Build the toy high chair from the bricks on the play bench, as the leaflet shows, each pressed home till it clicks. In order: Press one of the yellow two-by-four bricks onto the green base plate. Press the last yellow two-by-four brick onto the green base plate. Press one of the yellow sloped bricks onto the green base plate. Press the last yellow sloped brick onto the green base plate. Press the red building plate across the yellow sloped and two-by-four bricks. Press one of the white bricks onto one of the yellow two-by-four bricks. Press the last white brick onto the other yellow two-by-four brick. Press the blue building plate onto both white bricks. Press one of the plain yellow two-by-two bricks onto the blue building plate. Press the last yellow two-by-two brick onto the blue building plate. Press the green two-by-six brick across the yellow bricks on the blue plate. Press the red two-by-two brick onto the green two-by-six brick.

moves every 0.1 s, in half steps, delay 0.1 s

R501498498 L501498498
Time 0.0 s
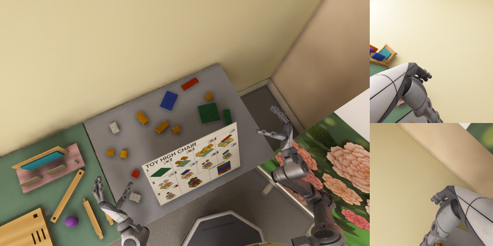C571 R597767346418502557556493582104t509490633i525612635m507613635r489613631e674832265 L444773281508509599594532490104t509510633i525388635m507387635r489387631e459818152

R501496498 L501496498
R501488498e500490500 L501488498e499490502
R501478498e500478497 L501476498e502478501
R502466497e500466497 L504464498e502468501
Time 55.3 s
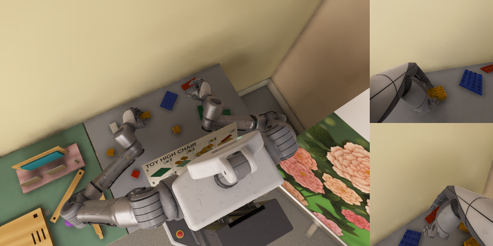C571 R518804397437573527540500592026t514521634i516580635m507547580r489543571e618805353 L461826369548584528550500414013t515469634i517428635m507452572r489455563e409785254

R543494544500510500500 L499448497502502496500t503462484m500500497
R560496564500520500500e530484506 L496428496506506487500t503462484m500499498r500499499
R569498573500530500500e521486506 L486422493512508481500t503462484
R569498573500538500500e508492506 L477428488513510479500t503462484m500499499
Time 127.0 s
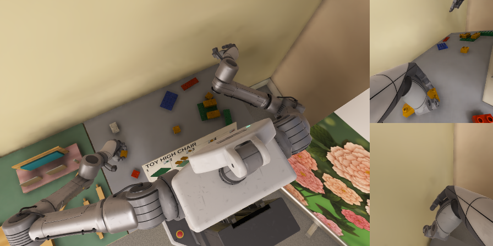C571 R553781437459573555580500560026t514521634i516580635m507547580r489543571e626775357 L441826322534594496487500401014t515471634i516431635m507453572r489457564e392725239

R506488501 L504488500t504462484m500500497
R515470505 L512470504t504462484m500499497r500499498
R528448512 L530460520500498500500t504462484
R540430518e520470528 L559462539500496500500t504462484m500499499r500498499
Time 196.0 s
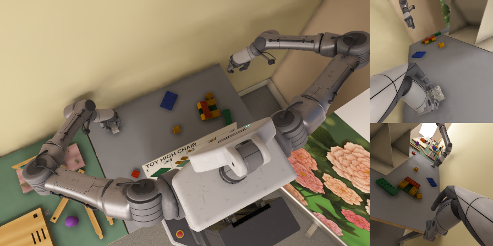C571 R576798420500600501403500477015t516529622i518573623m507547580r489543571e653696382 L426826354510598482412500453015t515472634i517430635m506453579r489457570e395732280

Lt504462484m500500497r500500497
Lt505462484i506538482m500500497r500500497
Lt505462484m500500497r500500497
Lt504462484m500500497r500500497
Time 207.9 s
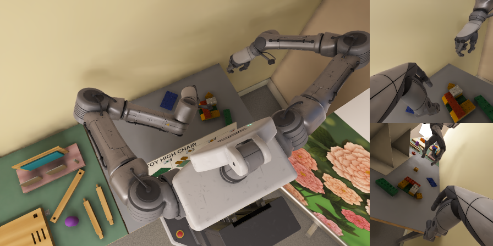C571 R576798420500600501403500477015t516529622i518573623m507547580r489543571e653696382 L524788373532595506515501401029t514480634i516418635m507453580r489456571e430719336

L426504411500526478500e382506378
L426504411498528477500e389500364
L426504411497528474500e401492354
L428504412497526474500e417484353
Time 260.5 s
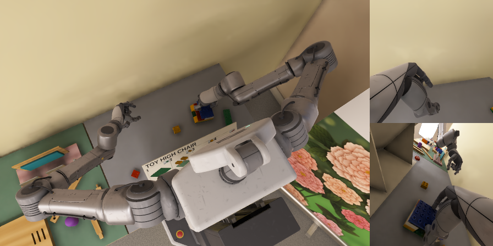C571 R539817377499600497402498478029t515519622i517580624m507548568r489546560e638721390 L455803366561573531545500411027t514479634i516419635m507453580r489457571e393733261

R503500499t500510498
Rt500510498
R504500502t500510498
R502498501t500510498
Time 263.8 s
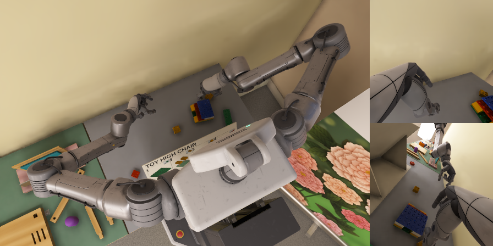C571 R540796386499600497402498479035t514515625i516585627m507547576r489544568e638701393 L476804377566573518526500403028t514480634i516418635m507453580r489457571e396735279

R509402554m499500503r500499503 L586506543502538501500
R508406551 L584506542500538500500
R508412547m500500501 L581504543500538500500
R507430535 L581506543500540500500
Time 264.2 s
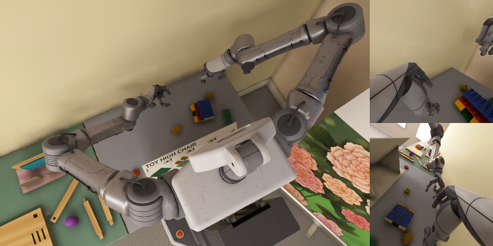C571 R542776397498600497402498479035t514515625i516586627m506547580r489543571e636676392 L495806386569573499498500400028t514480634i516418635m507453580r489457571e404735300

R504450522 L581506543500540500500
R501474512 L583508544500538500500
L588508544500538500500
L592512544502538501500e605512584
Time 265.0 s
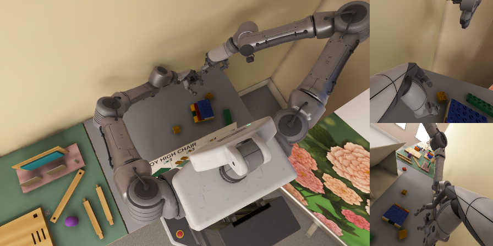C571 R543768402499600497402498478035t514515625i516586627m507547580r489543571e638671389 L532812403558572462446500416028t514480634i516418635m507453580r489457571e442736336

L534524504
L513516496502500501500
L504508496
hold
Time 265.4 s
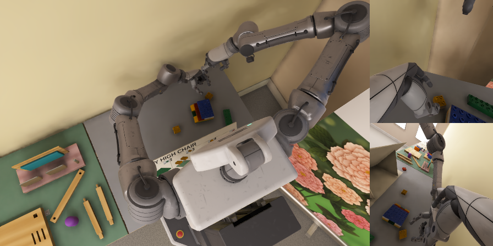C571 R543768402499600497402498478035t514515625i516586627m507547580r489543571e638671389 L539816405556572460442500419028t514480634i516418635m507453580r489457571e455741340

hold
hold
hold
hold
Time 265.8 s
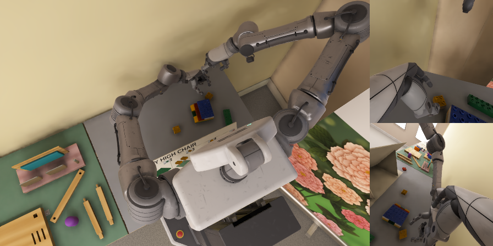C571 R543768402499600497402498478035t514515625i516586627m507547580r489543571e638671389 L539817405556573460442500419028t514480634i516418635m507453580r489457571e455741340

hold
hold
R497498496 L498498495
R496498496 L496498494
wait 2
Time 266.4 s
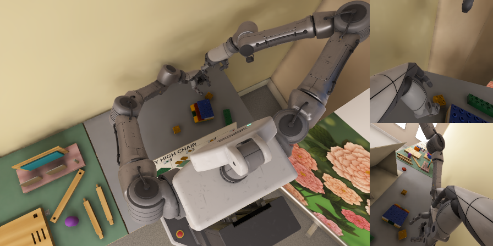C571 R543768402499600497402498478035t514515625i516586627m507547580r489543571e638671389 L539817404556573460442500419028t514480634i516418635m507453580r489457571e455741340

hold
L507510490
L513522484
L517532479
L519532480500500500500
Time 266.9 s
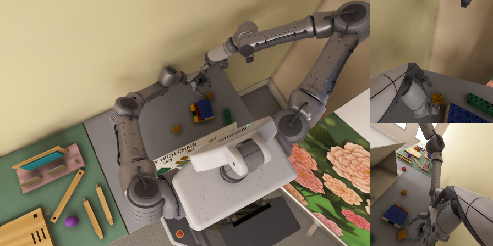C571 R543768402499600497402498478035t514515625i516586627m507547580r489543571e638671389 L540819403556572460442500419028t514480634i516418635m507453580r489457571e456743339

L517526484
L513518487
L506510492
L503506495
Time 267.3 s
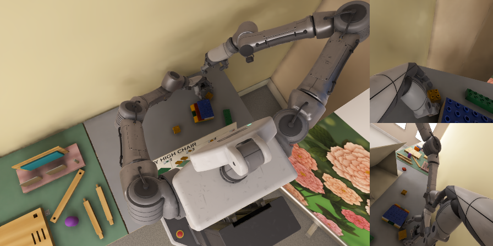C571 R543768402499600497402498478035t514515625i516586627m507547580r489543571e638671389 L544825400556572460442500419028t514480634i516418635m507453580r489457571e459747337

L500500496
hold
hold
hold
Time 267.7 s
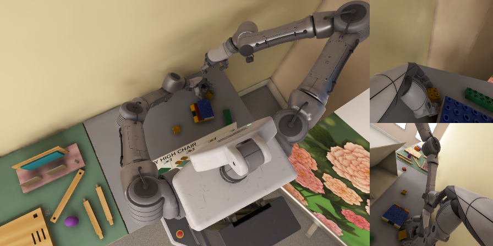C571 R543768402499600497402498478035t514515625i516586627m507547580r489543571e638671389 L544826400556572460442500419028t514480634i516418635m507453580r489457571e460748337

Lt501497500i500503500
Lt501496500i500505500
Li500505500
Lt501497501i500505500
Lt501497501i500505500
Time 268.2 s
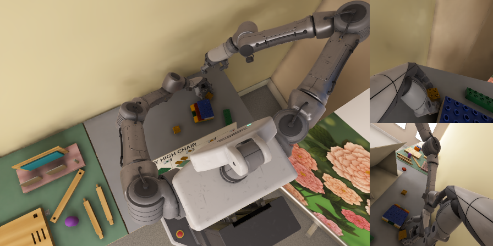C571 R543768402499600497402498478035t514515625i516586627m507547580r489543571e638671389 L544826400556572460442500419022t514477634i517423635m507453580r489457571e460748337

Lt501496500i500505500
Lt501495500i500505500
Lt501495500i500505500
Lt501493498i501508498m500500499
Lt502478493i503522492m500500497r500500497
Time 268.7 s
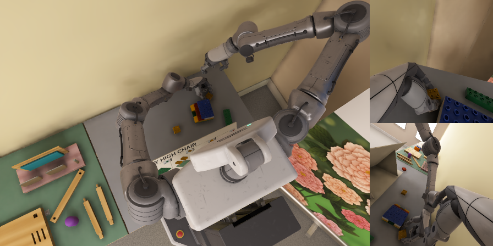C571 R543768402499600497402498478035t514515625i516586627m507547580r489543571e638671389 L544826400556572460442500419016t515473635i516428636m507453580r489457571e460748337

Lt504464486i506535484m500500496
Lt505461483i507537482r500500497
Lt505460483i507537482m500500497r500500497
Lt504461484m500500497r500500497
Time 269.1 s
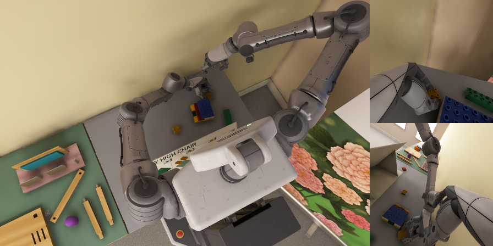C571 R543768402499600497402498478035t514515625i516586627m507547580r489543571e638671389 L544826400556572460442500419013t515471634i516430635m507453577r489456568e460748337

Lt504461484i507538482m500500497r500500497
Lt504461483m500500497r500499497
Lt504461483m500500497r500499497
L499486497t504461483m500500497r500499497
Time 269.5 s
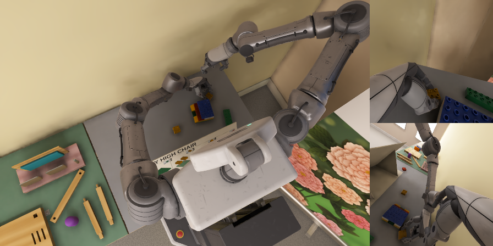C571 R543768402499600497402498478035t514515625i516586627m507547580r489543571e638671389 L544826400556572460442500419013t515471634i517430635m507453573r489456564e460748337

L499466497t504461483m500500497r500499498
L498456495500492500500t504461483i507538481m500499497
L496456494500478500500t504461483r500498499
L496458489500468500500t504461483m500499499
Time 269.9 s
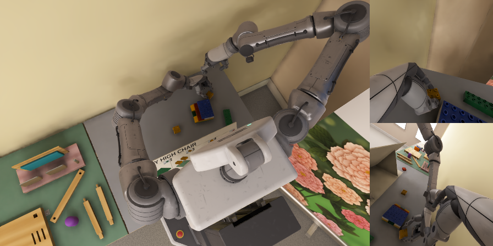C571 R543768402499600497402498478035t514515625i516586627m507547580r489543571e638671389 L544821400557572461444500417013t515471634i517430635m507453569r489455561e455744338

L495460488501466498500t504461483
L496466487501464498500t504461483
L495470484500464500500t504461483
L496472482500464500500t504461483
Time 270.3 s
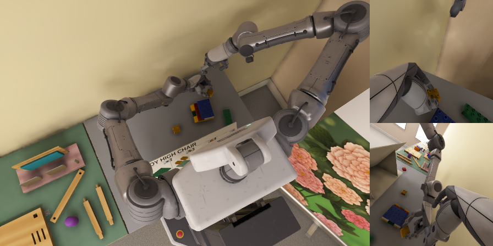C571 R543768402499600497402498478035t514515625i516586627m507547580r489543571e638671389 L544813399565572476465500406014t515471634i516430635m507452568r489453560e443740335

L495474479502464501500t504461483
L492478476503464499500t504461483
L492482471501466498500t504461483e481510484
L491486469500464500500t504461483e488512485
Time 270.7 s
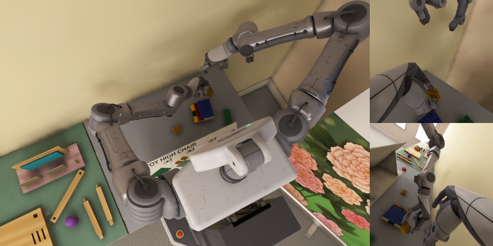C571 R543768402499600497402498478035t514515625i516586627m507547580r489543571e638671389 L543808396568573494491501400014t515471634i516430635m507452568r489453560e436740331

L492488467500464500500t504461483e493520483
L490494466500466500500t503461483e496530478
L489500463502470501500t503461483e499542470
L491510469502476501500t503461483e503552463
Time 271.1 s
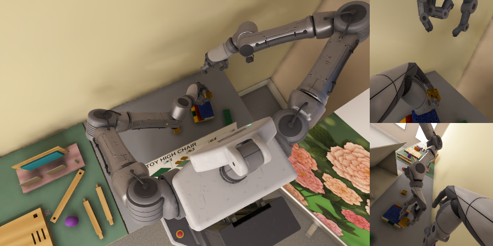C571 R543768402499600497402498478035t514515625i516586627m507547580r489543571e638671389 L541805390568572512517501401014t515471634i516430635m507452568r489453560e433744327

L495522479500488500500t503461483e505548467
L498524490500496500500t503461483e507534477
L497516496t503461483e504518488
L499506497t503461483
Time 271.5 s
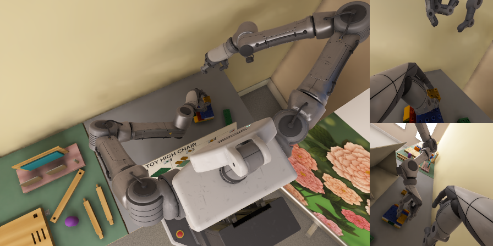C571 R543768402499600497402498478035t514515625i516586627m507547580r489543571e638671389 L539809386566573520527501404014t515471634i516430635m507452568r489453560e434753320

Lt503461483
Lt503461483
Lt503461483
Lt503461483
Lt503461484
Lt503461484
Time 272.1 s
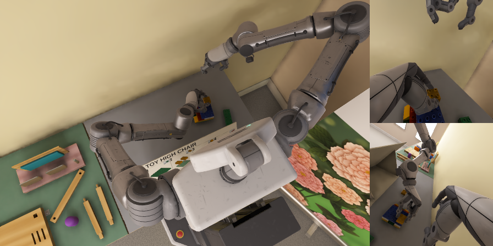C571 R543768402499600497402498478035t514515625i516586627m507547580r489543571e638671389 L539810386566573520527501404014t515471634i516430635m507452568r489453560e434754320

Lt503461483
Lt503461483
L499502497t503461483
L501506498498502499500t502461483
L503508499t502461483
L500506500t502461483
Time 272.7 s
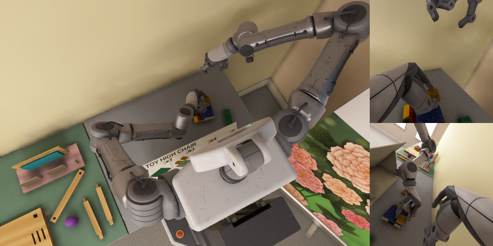C571 R543768402499600497402498478035t514515625i516586627m507547580r489543571e638671389 L539811386566573519527500404014t515471634i516430635m507452568r489453560e434754320

L500504500501502498500t502461483
L500504500t502461483
L498504499500500500500t502461484
L499504497t502461484
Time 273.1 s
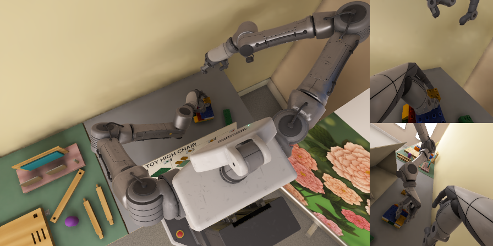C571 R543768402499600497402498478035t514515625i516586627m507547580r489543571e638671389 L540813386567572518526500403014t515471634i516430635m507452568r489453560e435755319

L499508497t502461483
L499512497t502461483i507539481
L499516497t502461484
L499518497t502461484
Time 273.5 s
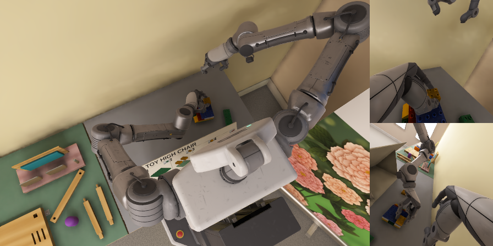C571 R543768402499600497402498478035t514515625i516586627m507547580r489543571e638671389 L540814386567572518526500403014t515471634i517430635m507452568r489453560e435756319

L499520497t502462484
Lt505461483i506538481
Lt505462483
Lt505462483
Lt505462484
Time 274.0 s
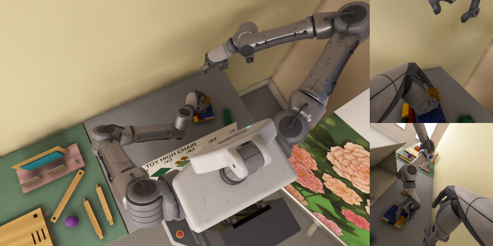C571 R543768402499600497402498478035t514515625i516586627m507547580r489543571e638671389 L540814386567572518526500403013t515470633i517430635m507452568r489453560e435757318

L499514497t502479494i503521493
L499508497t500499500i500500501e503498504
L499504497t500501500i500499500e502496505
L499500497e500496504
L500492496i500500499e501496503
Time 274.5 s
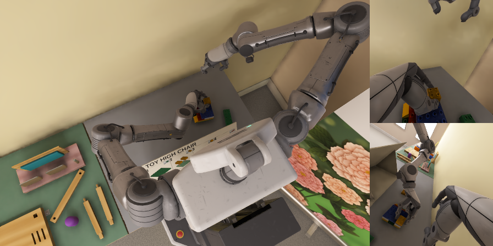C571 R543768402499600497402498478035t514515625i516586627m507547580r489543571e638671389 L539814386567572518526500403017t515472634i517428636m507452568r489453560e435757318

L500492496t500500499e501496503
Lt499504500i500496500m500500501e502498501
Lt499508500i500491500m500501506r500502505
Lt499506500
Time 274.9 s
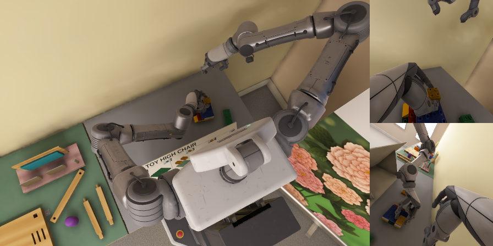C571 R543768402499600497402498478035t514515625i516586627m507547580r489543571e638671389 L540814386567572518526500403019t515474633i517426635m507452568r489453560e435756319

Lt500503500i500496500m500500507r500501506
Lm499500506r500501506
R500498504 L497488496m499500505
R504494520 L493470492500502500500m500500503r500501503
